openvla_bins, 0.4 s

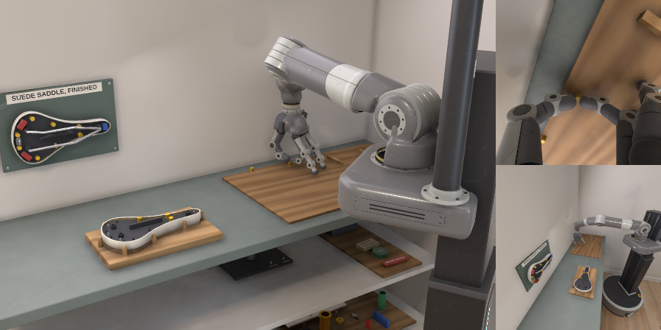R 141 -11 2149, 1 93 36, 82 21 -54, 4, tips 0 -16 158, 30 107 170, 0 12 160, -30 111 168. Base. Camera 803, -1 -93 -37

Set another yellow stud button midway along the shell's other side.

129 122 126 128 128 128 0 128 128 128 128 125 130 128 128 128 128 125 130 128 128 128
